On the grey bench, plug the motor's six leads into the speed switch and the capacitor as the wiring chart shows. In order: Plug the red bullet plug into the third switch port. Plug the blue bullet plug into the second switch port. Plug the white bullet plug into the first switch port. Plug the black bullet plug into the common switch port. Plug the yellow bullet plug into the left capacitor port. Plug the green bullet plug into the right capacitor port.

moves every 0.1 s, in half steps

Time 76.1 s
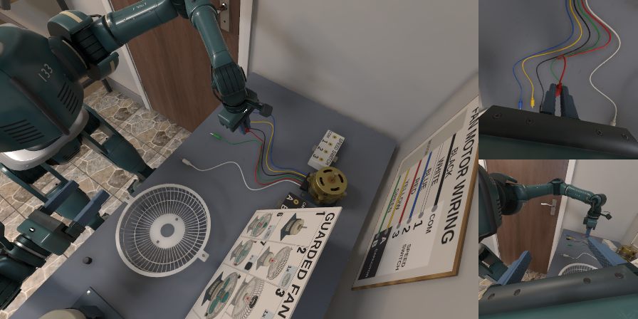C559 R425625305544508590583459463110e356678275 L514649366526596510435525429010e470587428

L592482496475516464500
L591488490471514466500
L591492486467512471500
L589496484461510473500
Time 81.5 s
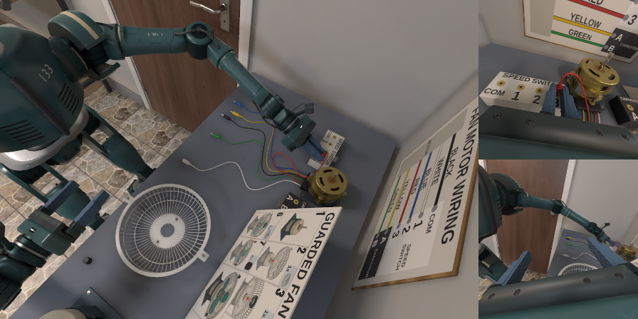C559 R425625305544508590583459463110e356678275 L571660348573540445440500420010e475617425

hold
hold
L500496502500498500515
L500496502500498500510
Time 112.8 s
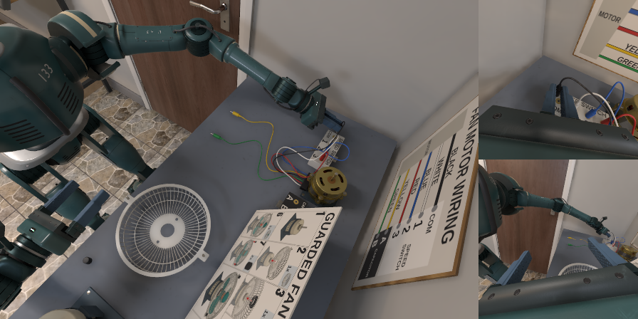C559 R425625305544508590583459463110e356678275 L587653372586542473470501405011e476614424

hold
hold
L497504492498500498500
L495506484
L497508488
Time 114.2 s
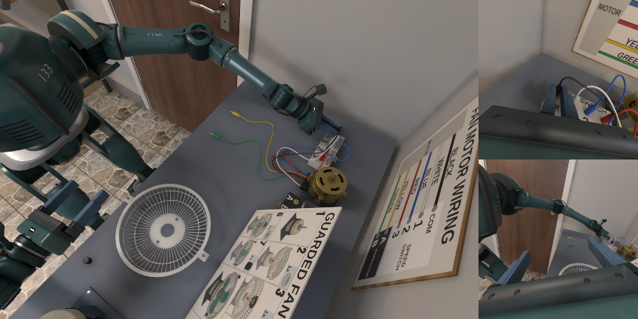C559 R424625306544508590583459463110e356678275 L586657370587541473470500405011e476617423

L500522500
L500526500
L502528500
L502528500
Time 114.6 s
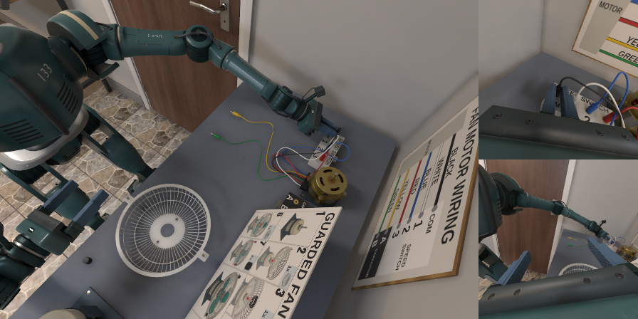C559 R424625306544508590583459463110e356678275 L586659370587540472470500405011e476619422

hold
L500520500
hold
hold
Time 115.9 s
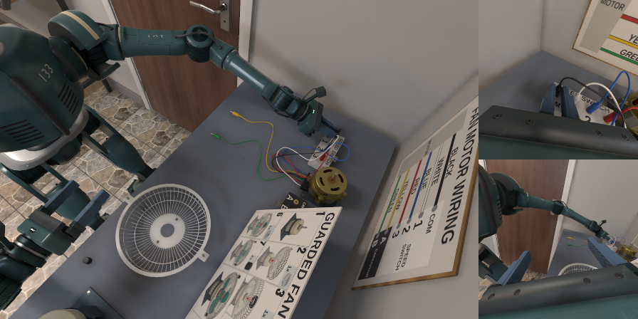C559 R425625305544508590583459463110e356678275 L586659370587542473470500405017e476618422

hold
hold
L492498503
L479490508e497490532
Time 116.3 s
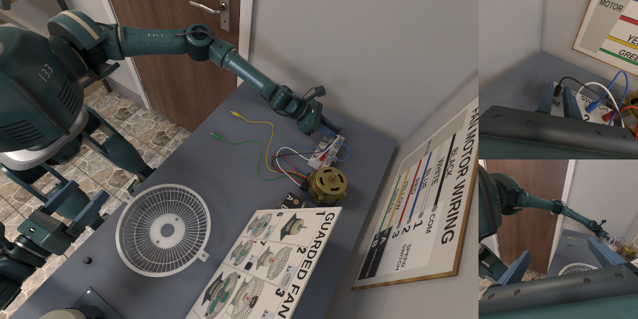C559 R425625305544508590583459463110e356678275 L585658370587542473470500405020e476617423

L465482511502500504500e492476547
Re500500500 L451480514505502512500e489464551
L443480517510504521500
L438482520515506533500
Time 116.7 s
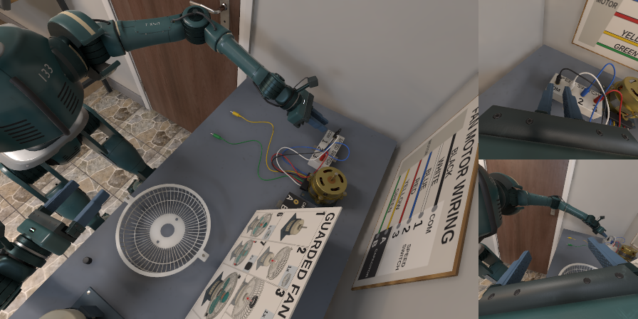C559 R425625306544508590583459463110e356678275 L574654374581553474469502405020e473610434

L431486518520508540500
L427486519520508542500
L426488521520508542505
L426488521520508542500
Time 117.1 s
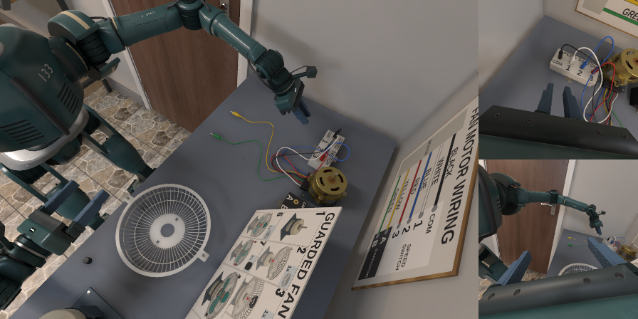C559 R425625305544508590583459463110e356678275 L558651379560578480463505407024e471602440

L424488521520508542500
L424490521520508542500
L424492525520508542500
L424494525520506542500
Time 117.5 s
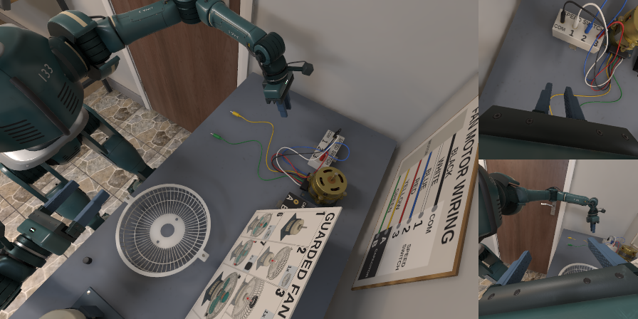C559 R425625305544508590583459463110e356678275 L542649384533594490457505410025e470599441

L422496525520506542500e499480490
L422500525520508542500
L422504527520508542500
L424510529520506542500
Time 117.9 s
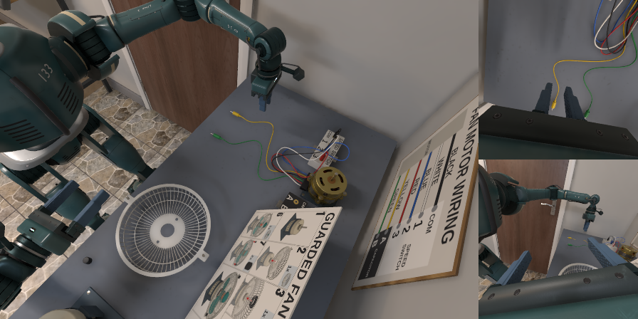C559 R425625305544508590583459463110e356678275 L525649390503600504451504413025e469596440

L426518529522506542500
L428526531520508544500
L436528528518508541500
L450530525517506535500
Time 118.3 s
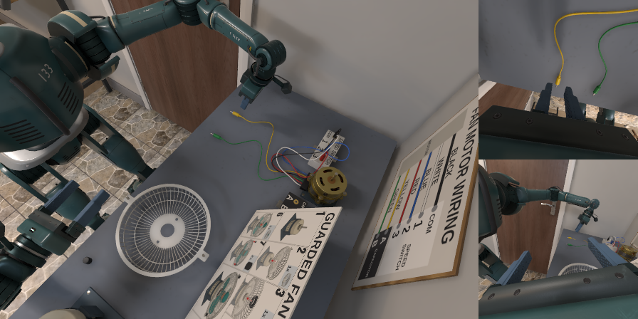C559 R425625306544508590583459463110e356678275 L511654396474595518446501416025e470598438

L462530520512504525500
L471530515
L481522512502500504500
L491510507
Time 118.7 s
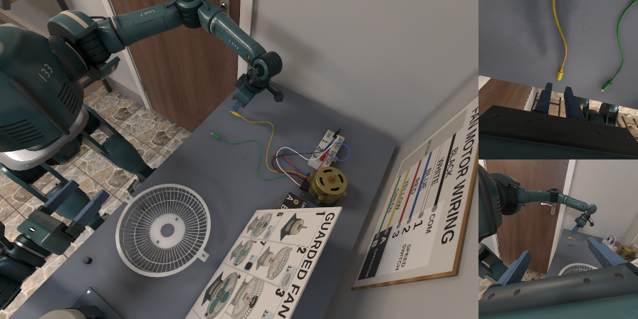C559 R425625306544508590583459463110e356678275 L505659399466591522445500416025e471600439

L498502500
hold
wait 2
L500514500
L498528500500498500500
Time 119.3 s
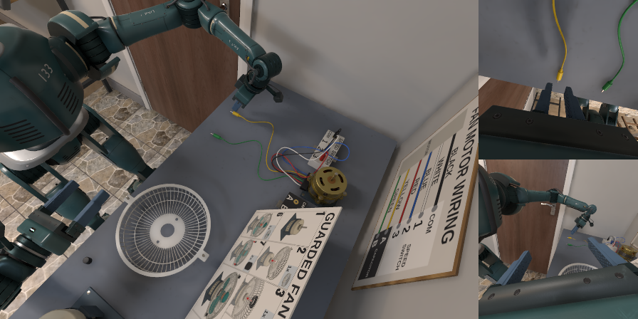C559 R425625305544508590583459463110e356678275 L505660399466591522445500416025e471601439

L498538500e500506500
L498540500498498500500
L498534500
L498526502
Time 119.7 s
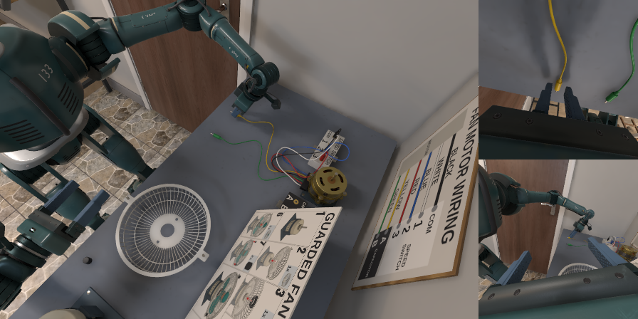C559 R425625305544508590583459463110e356678275 L505668399465591521447499415025e471603439

L500516500
L500510500
L502506500
hold
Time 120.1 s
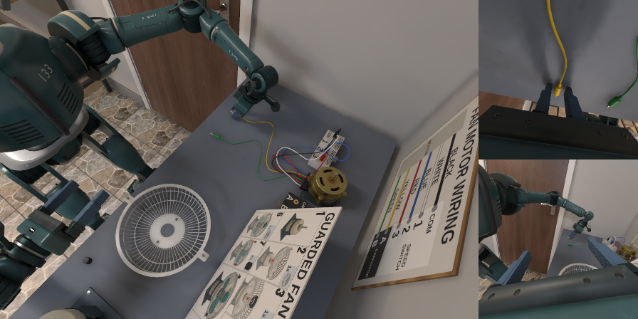C559 R424625305544508590583459463110e356678275 L504671399465591521447499415024e471604439

hold
L500502500500500500476
hold
hold
hold
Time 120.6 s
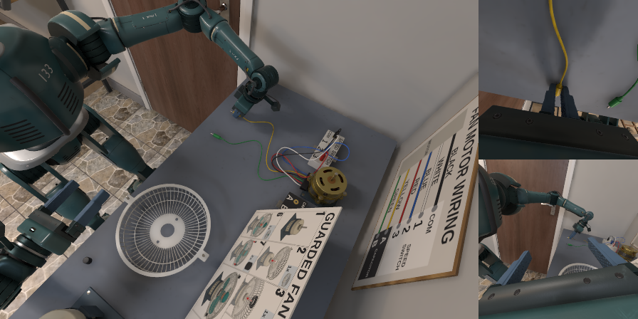C559 R425625306544508590583459463110e356678275 L505671399465591521447500415011e471604439

hold
hold
L500500500
L500486498
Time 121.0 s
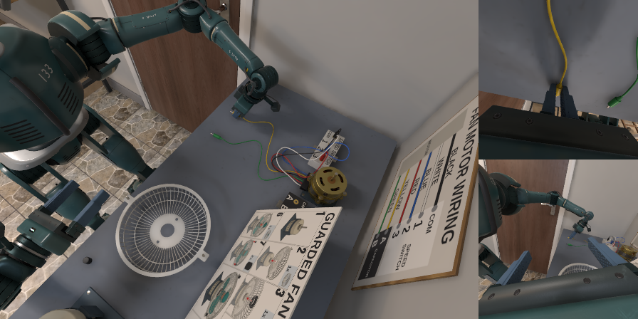C559 R425625305544508590583459463110e356678275 L505670399465591521447500416010e471604439

L499468492500500498500
L502452480493502491500
L507446467484502481500
L511444449477504472500
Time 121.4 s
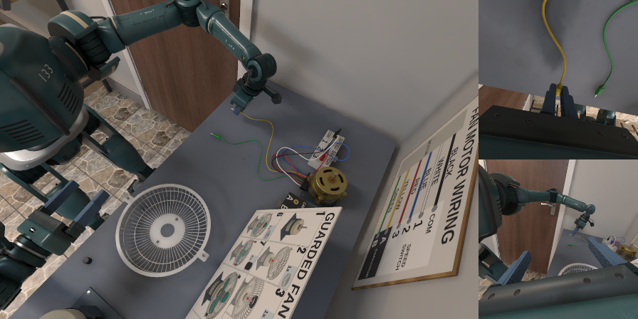C559 R425625305544508590583459463110e356678275 L506660394475596514445498416010e470601441

L516446432473506466500
L521452418471506465500
L526462413469504465500
L530470411469504465500e499486494
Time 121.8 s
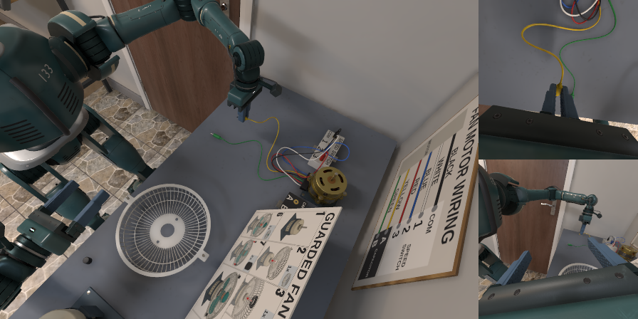C559 R425625305544508590583459463110e356678275 L511651376502600493441496419010e469597442

L532474409469506465500
L534480407471506465500
L538486408471504465500
L542490410469504465500
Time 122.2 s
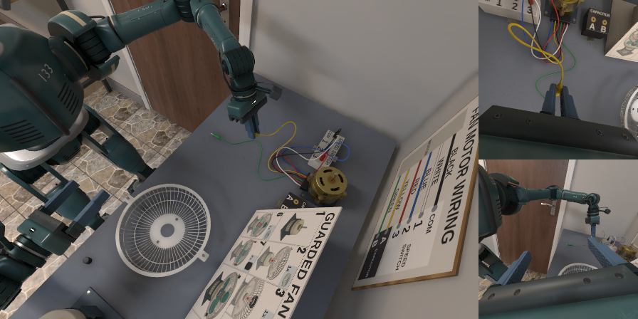C559 R425625305544508590583459463110e356678275 L519647356527592472437495423010e470596439

L542494410469506463500
L546500411470506463500
L550504413471506465500
L555506417471504465500e513520465
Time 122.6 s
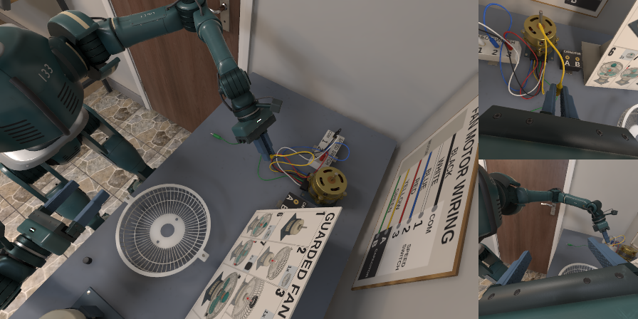C559 R425625305544508590583459463110e356678275 L529647336548573451432496427010e472600433

L555510423470504463500e514526459
L556514429471504465500
L557518437473504468500
L552520449480504476500
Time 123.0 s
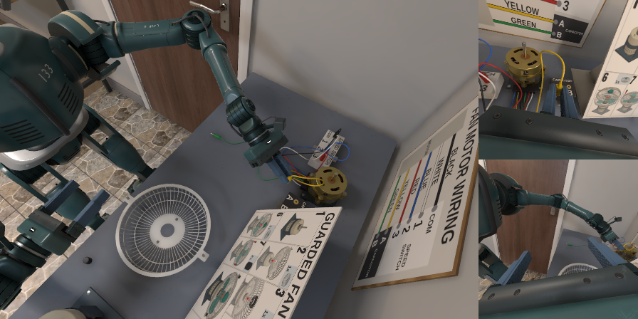C559 R425625305544508590583459463110e356678275 L541649321561549437429499430010e475607424

L545522460486502483500
L538520472493500491500
L530518481
L519510490
